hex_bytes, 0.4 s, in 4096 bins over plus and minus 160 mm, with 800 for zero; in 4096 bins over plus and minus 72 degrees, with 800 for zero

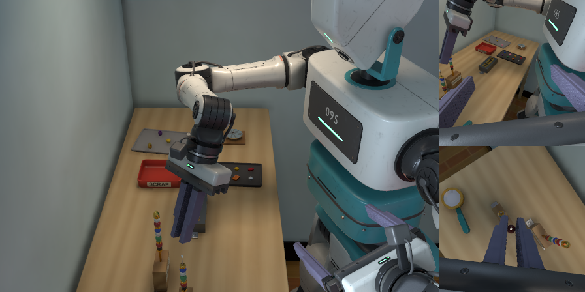R -80 728 778, -25 93 -27, -72 0 69, 14. L 193 600 643, -27 32 91, 89 -29 36, 128. Base. Camera 1780, 0 55 83, 100 1 0

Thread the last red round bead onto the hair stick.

8FF6FE898800800800EDA800800800800800800000800800800
